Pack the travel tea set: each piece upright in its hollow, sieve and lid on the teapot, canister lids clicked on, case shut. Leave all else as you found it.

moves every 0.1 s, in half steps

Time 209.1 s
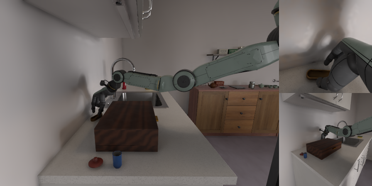C513 R434578457479595477427500568025t520526649i520587650m508553590r487548580e552526423

R500530500500502500500
R500526500
R500518500
R500510500
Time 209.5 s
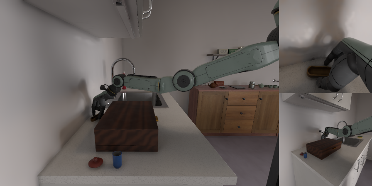C513 R433584457478595477428500569025t520526649i520587650m508553590r487548580e552526423

hold
hold
Rt500502500i500498500
Rt500505500i500494500
Rt500508500i501491500
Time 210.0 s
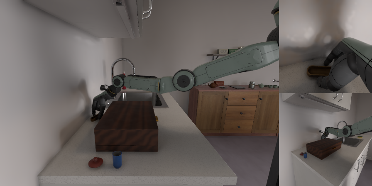C513 R433584457478595478428500569021t520529649i520584650m508553590r487548580e552526423

Rt500510500i501489500
Rt500511500i501493500
Rt500501499i500496499r500500499
Rt500505498i501492497m500500497r500500497
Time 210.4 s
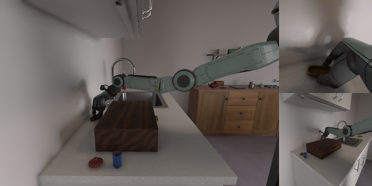C513 R433584457478595478428500569015t520532649i520579651m508553590r487549580e552526423

Rt501509497i502487496m500499496r500500496
Rt501513497
Rt501514497i502488497m500500496r500500496
Rm500500496
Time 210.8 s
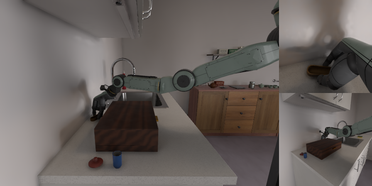C513 R433584457478595478428500569013t520533649i521578650m508553585r487549575e552526423

Rm500500496r500500497
Rm500500496r500501497
R500496500
R500482500m500500496r500501497
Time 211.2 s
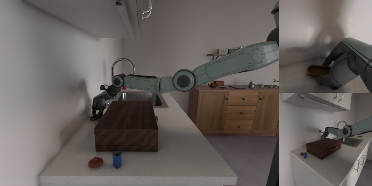C513 R433584457478595478428500569013t520533649i521578650m508553581r487549572e552526423

R502466502
R503442510500498500500m500500497r500501497
R504424524500494498500
R509434553500490498500m500501498r500501498
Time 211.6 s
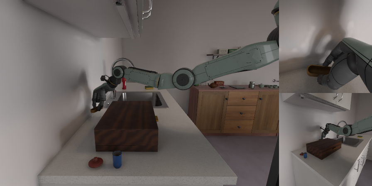C513 R434570460479595477426500567013t520533649i521578650m508553577r487551568e552524425

R515458583500484500500
R530480596498480500500
R546488588498482500500
R551496560500486500500
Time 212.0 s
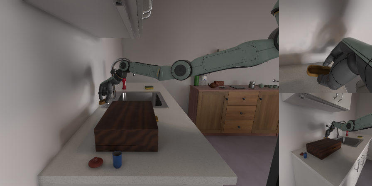C513 R442565480483595474418500557014t520533649i521578650m508554576r487551568e554515438

R553500528500490500500
R551502512500494500500
R553502511500494500500
R563502509498494498500
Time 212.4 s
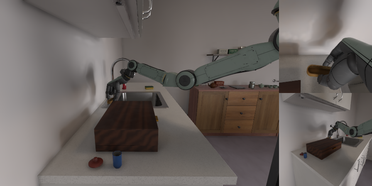C513 R454566483484595474414500552014t520533649i521578650m508554576r487551568e561528441

R575504510498494498500
R585506507498492498500
R597506506498492498500
R603508505498490498500
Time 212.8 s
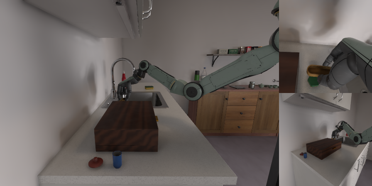C513 R474567485485595473412500547014t520533649i521578650m508554576r487551568e573543442

R603512507498490498500
R591526508498492498500
R569552506498494498500
R540564503498496498500
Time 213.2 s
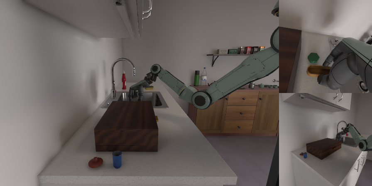C513 R491575486487595471409500542014t520533649i521578650m508554576r487551568e585555441

R516556501500498498500
R504536500
hold
hold
